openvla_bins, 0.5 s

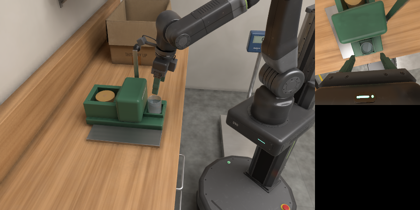R 5 -75 900, -15 74 65, 29 -60 75, 77. Camera 662, -1 -78 -62

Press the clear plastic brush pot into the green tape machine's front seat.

149 112 112 128 128 128 255
